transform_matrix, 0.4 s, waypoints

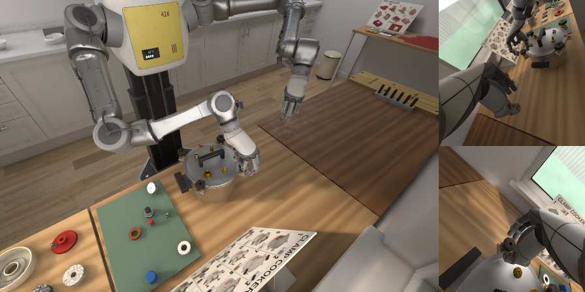R 660 8 160, -1 -1 -100, 99 11 -1, 40, tips 14 22 134, 25 78 135, 7 79 135, -11 44 70. L 603 271 232, 0 0 -100, -57 82 0, 32, tips 15 -27 135, 26 -74 136, 7 -75 136, -11 -43 71. Base. Camera 956 -342 703, -55 44 -71, 61 79 2
right matrix: -0.106 0.994 -0.005 0.660 0.994 0.106 -0.008 0.008 -0.008 -0.006 -1.000 0.160; gripper: 0.040; thumb: 0.014 0.022 0.134; index: 0.025 0.078 0.135; middle: 0.007 0.079 0.135; ring: -0.011 0.044 0.070
left matrix: -0.819 -0.574 0.000 0.603 -0.574 0.819 -0.004 0.271 0.003 -0.003 -1.000 0.232; gripper: 0.032; thumb: 0.015 -0.027 0.135; index: 0.026 -0.074 0.136; middle: 0.007 -0.075 0.136; ring: -0.011 -0.043 0.071
base: 0.000 0.000 0.000

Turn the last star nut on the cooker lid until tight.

right matrix: -0.821 0.571 -0.007 0.659 0.571 0.821 0.003 0.008 0.007 -0.002 -1.000 0.161; gripper: 0.034; thumb: 0.014 0.027 0.135; index: 0.025 0.075 0.136; middle: 0.007 0.073 0.135; ring: -0.011 0.043 0.071
left matrix: -0.819 -0.574 -0.001 0.603 -0.574 0.819 -0.003 0.271 0.002 -0.003 -1.000 0.232; thumb: 0.014 -0.027 0.134; middle: 0.007 -0.075 0.135
